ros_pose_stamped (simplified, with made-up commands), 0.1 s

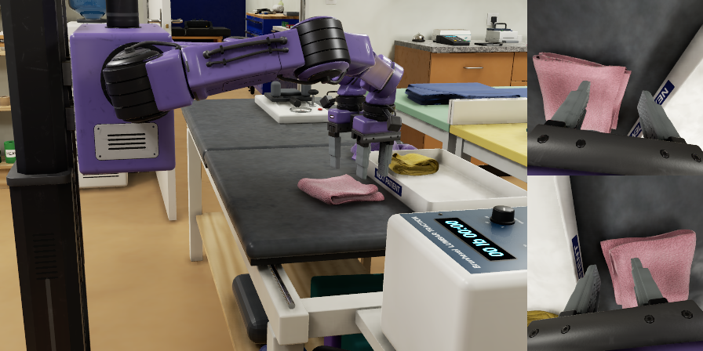R 571 -16 66, -1 6 -100, -98 -18 0, 44. L 551 75 66, 1 -6 -100, 99 17 0, 66. Base. Camera 38 -1263 439, 22 94 -28, 98 -22 1
right_pose: {position: {x: 0.5710, y: -0.0156, z: 0.0664}, orientation: {x: -0.766, y: 0.642, z: 0.024, w: 0.021}}
right_gripper: {position: 0.0438}
left_pose: {position: {x: 0.5513, y: 0.0747, z: 0.0658}, orientation: {x: 0.645, y: 0.763, z: -0.019, w: 0.022}}
left_gripper: {position: 0.0660}
base: {forward: 0.0000, left: 0.0000, turn_left: 0.000}

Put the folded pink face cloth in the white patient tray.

right_pose: {position: {x: 0.5710, y: -0.0158, z: 0.0664}, orientation: {x: -0.766, y: 0.642, z: 0.024, w: 0.021}}
left_pose: {position: {x: 0.5512, y: 0.0746, z: 0.0657}, orientation: {x: 0.645, y: 0.763, z: -0.019, w: 0.022}}
base: {forward: 0.0000, left: 0.0000, turn_left: 0.007}
